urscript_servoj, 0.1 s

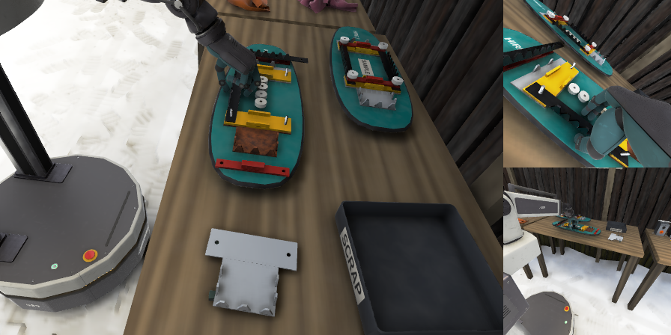R joints 2 79 14 2 -42 -3, 646 -6 902, 0 0 -100, 100 -1 0, 35, tips 15 23 122, 24 72 122, 6 72 123, -8 31 78, -18 32 70. Torso joints 693. Base. Camera 684 -661 1338, 3 68 -73, 99 7 10
servoj([0.0428, 1.3850, 0.014, 0.0312, -0.7413, -0.0494])
rq_move(160)
set_thumb([0.015, 0.023, 0.122])
set_index([0.024, 0.072, 0.122])
set_middle([0.006, 0.072, 0.123])
set_ring([-0.008, 0.031, 0.078])
set_little([-0.018, 0.032, 0.070])
set_torso([0.693])
set_base([0.000, 0.000, 0.0000])

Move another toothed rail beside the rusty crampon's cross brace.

rq_move(178)
set_thumb([0.015, 0.027, 0.122])
set_index([0.024, 0.070, 0.122])
set_middle([0.006, 0.068, 0.123])
set_ring([-0.008, 0.031, 0.077])
set_little([-0.018, 0.033, 0.070])
set_base([0.000, 0.000, -0.0004])
